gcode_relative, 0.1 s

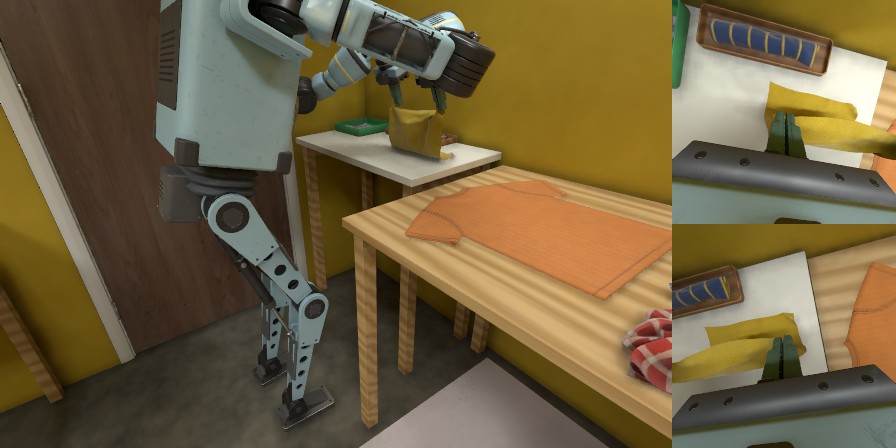R 546 -147 961, 37 -1 -93, -1 -100 0, 2. L 549 42 961, 36 -1 -93, -2 -100 0, 2. Base. Camera -293 -889 1127, 46 77 -44, 84 -54 -6

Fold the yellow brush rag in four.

T1 G91 G1 X-9.9 Y0.2 Z-8.9 A0.1 B1.1 C0.2 S0.0
T2 G91 G1 X-9.7 Y0.0 Z-8.8 A0.0 B1.2 C-0.1 S0.0
